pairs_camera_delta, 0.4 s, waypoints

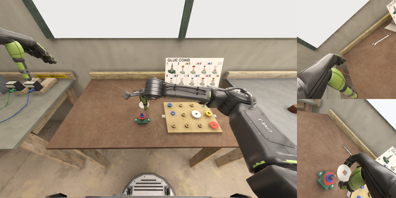R -25 28 571, -1 69 73, -25 -71 66, 54, tips 15 12 125, 24 80 126, 6 80 125, -10 41 61, -22 40 55. L -389 -112 359, 0 70 72, 0 72 -70, 96, tips 15 12 123, 21 -106 124, 4 -106 125, -13 -107 122, -28 -104 102. Base. Head 0 46. Camera 561, 0 -69 -72

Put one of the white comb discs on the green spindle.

R: position x=-5 y=+9 z=-1 rotation rx=+0.0 ry=-0.3 rz=+0.0 grip=-15 thumb thumb_x=+1 thumb_y=+5 thumb_z=+0 index index_x=+0 index_y=-2 index_z=+0 middle middle_x=+0 middle_y=-2 middle_z=+0 ring ring_x=+0 ring_y=+0 ring_z=-1 little little_x=+1 little_y=+1 little_z=+0 | L: position x=-1 y=+0 z=+0 | base forward=+0 left=+0 turn_left=+0.0
